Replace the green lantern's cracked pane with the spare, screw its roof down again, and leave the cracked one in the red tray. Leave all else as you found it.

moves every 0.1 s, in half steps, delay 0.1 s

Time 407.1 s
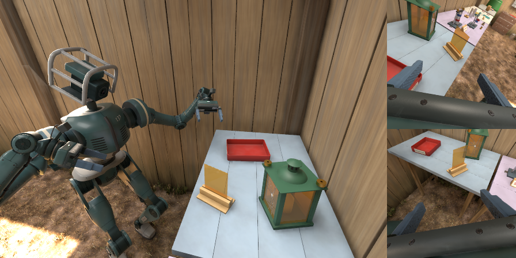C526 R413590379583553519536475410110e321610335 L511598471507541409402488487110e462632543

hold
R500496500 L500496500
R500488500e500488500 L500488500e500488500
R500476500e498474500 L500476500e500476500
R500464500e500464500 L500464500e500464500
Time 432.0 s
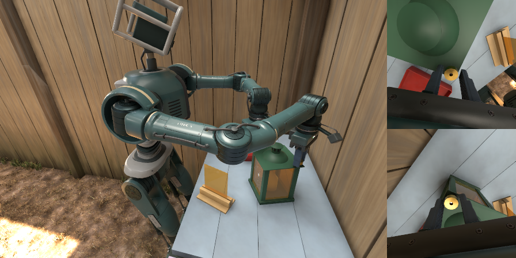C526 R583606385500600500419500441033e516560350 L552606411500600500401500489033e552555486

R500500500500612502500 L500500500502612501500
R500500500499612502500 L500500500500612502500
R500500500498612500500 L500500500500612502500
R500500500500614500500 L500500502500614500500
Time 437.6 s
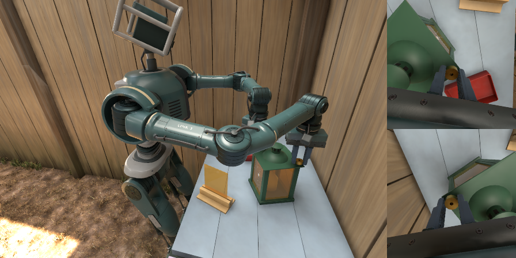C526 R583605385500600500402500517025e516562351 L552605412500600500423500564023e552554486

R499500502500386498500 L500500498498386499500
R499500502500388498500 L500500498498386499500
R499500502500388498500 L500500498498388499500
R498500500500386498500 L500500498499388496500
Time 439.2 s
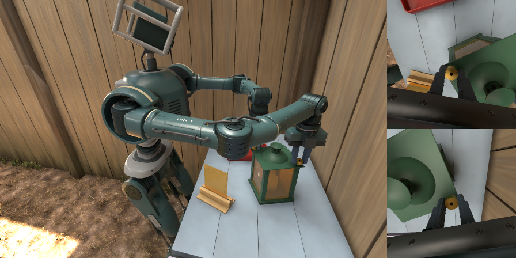C526 R583605385500600500600500501024e516556350 L552605412499600500587501451025e552558486

R500500500500564500500 L500500500500564500500
R502498500500604500500e500508502 L500500500500604500500
R500500500500612502500 L500500502500612500500
R500500500500612502500 L500500500502612500500
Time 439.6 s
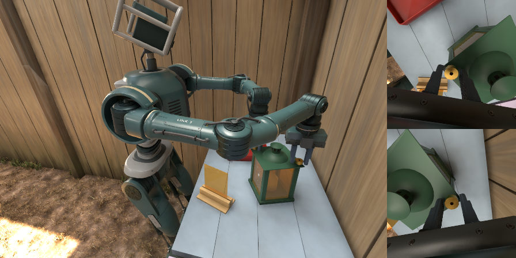C526 R583605385500600500591500459032e516556350 L552605411500600500558500419033e552558486

R500500498500614500500 L500500500502612501500
R500500500500612500500 L500500500500612502500
R500500500500612502500 L500500500500614502500
R500500500500612502500 L500500500500614500500
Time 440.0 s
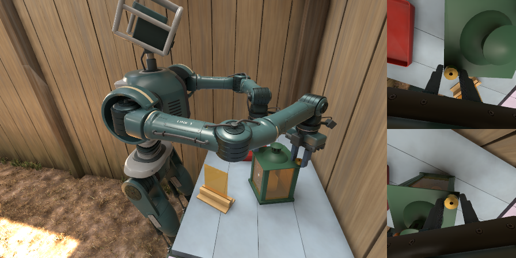C526 R583605385500600500531500405032e516558350 L552605412500600500479500402033e552556486

R500500500500614500500 L500500500500612500500
R500500500500614500500 L500500500500612500500
R500500500500612502500e501514506 L500500500502612501500
R500500500500612502500 L502500500502612501500
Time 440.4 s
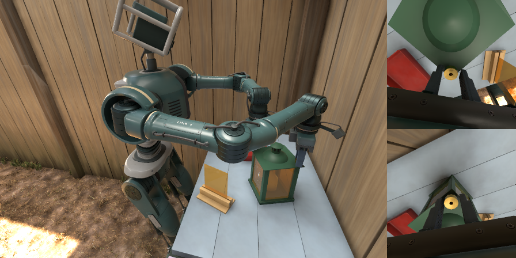C526 R583605385500600500459500409032e516559350 L551605412500600500419500441033e552555486

R500500500500612502500 L502500500500612500500
R500500500500612500500 L500500500500614500500
R500500500499612502500 L498500500500612502500
R500500500500614502500 L500500500500612502500
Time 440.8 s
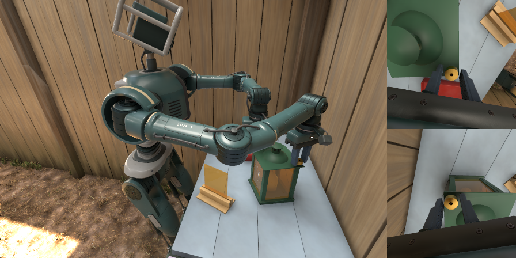C526 R583605385500600500402500478032e516561350 L552605412501600500405501530033e552555486

R500500500500614500500 L500500500500612502500
R500500500500612500500 L500500500502614500500
R500500500500604502500 L500500500502606500500
R500500500500568502500 L500500500500568500500
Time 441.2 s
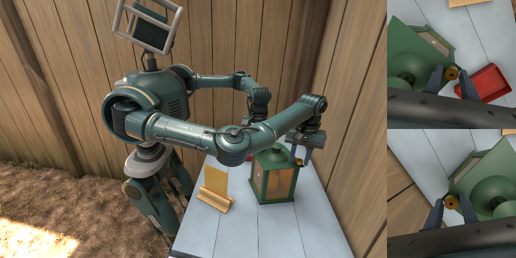C526 R583605385500600500418500557032e516563351 L552605411500600500458500591033e552554486

hold
hold
hold
R500500500500454500467 L500500500500454500467
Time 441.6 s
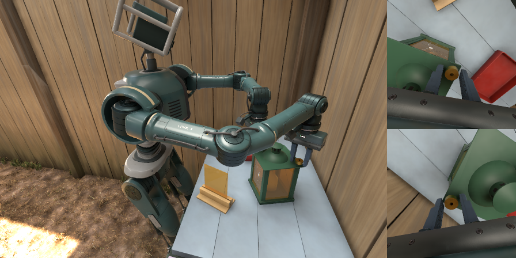C526 R583605385500600500431500573032e516563351 L552605411500600499477501597033e552554486

R500500500500408498500 L500500500500408500500
R502500500500388498500 L500500500500388500500
R500500502500388500500 L500500498500388498500
R500500502500388500500 L500500498498388499500
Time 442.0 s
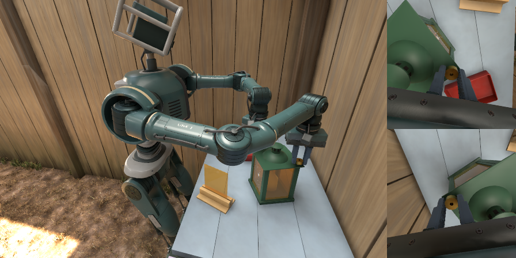C526 R583605385500600500401500517023e516562351 L552605412500600500423500564024e552554486

R499500502500386498500 L500500498498388499500
R499500502500386498500 L500500498498386499500
R499500502500386500500 L500500498498386499500
R499500502500388500500 L500500500498388499500
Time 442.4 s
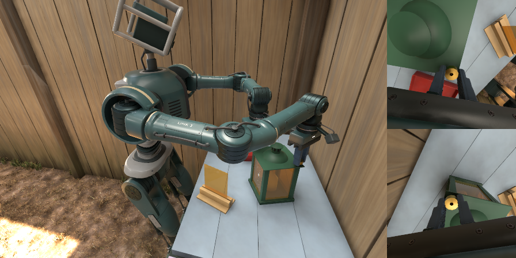C526 R583605385500600500421500439023e516560350 L552605412500600500401500486024e552555486

R499500502501388498500 L500500500500388498500
R496500501501388498500 L500500500500388498500
R496500501500386500500 L500500498500388498500
R496500501500386500500 L500500498500386498500e500500500
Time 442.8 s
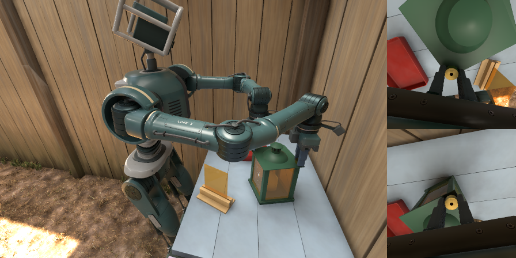C526 R583605385500600500492500400023e516558350 L552605412500600500443500418024e552556486

R496500501500386500500 L500500500500386498500
R496500501500388500500 L500500498500388498500
R496500501500388500500 L500500498500388498500
R498500499500386500500 L500500498498388499500
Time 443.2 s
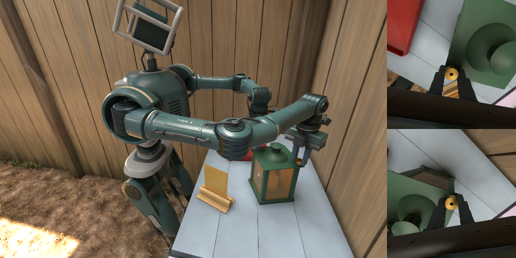C526 R583605385500600500568500427023e516557350 L552605412500600501523500403024e552557486

R498500499501386498500 L500500498498388499500
R498500499501388498500 L500500498498386499500
R498500499500402498510 L500500498500402498510
R498500499500476500500 L500500498500476500509
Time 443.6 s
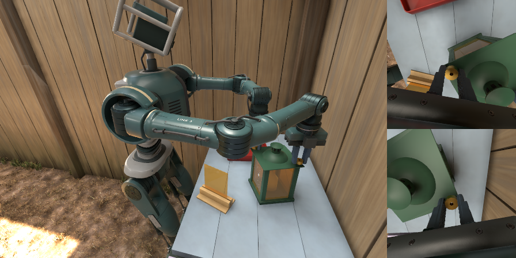C526 R583605385500600500600500501023e516556350 L552605412500600500587500451024e552558486

R498500499500558500500e500512500 L500500498500558500500
R502500500500600500500 L500500500500598500500
R502502500500606500500 L500500502500606500500
R500500500500606500500 L500500502500606502500
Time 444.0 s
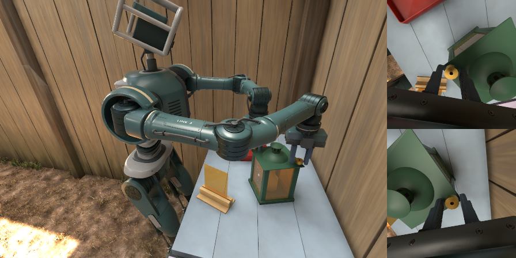C526 R583605385500600500592500462033e516557350 L552605411500600500561500421033e552558486

R500500500500606502500 L500500500500606502500
R500500500500606502500 L500500500500606500500
R500500500500606502500 L500500500500608500500
R500500500500608500500 L500500500502606500500
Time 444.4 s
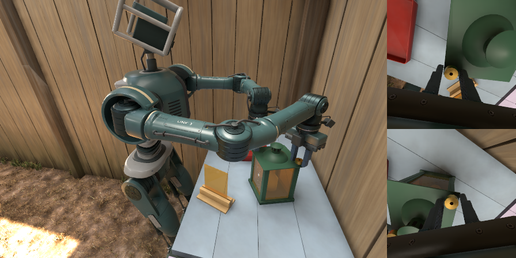C526 R583605385500600500538500408033e516558350 L552605412500600500487500401033e552557486

R500500500500608500500 L500500500502606501500
R500500500500606502500 L500500500500606502500
R500500500500606502500 L500500500500606502500
R500500500500606502500 L500500500500606500500
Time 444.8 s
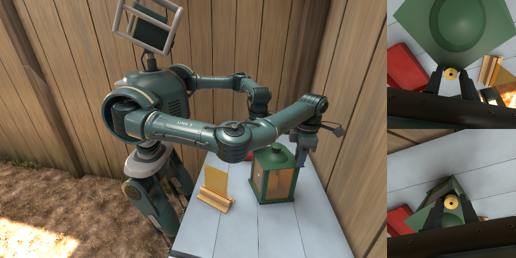C526 R583605385500600501461500408033e516559350 L552605412500600500420500439033e552556486

R500500500500606500500 L500500500500606500500
R500500500498606500500 L500500500500606500500
R500500500500606502500 L500500500500606502500
R500500500500606502500 L500500500502606501500
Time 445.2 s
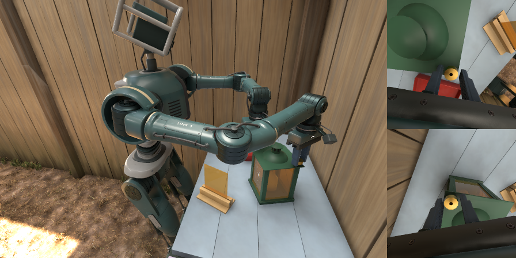C526 R583605385500600500407500462033e516560350 L552605412500600500401500513033e552555486

R500500500500606502500 L500500500502606500500
R500500500500606500500 L500500500500606500500
R500500500500592500467e499514504 L500500500500594502467
R500500500500518500500 L500500500500520502500
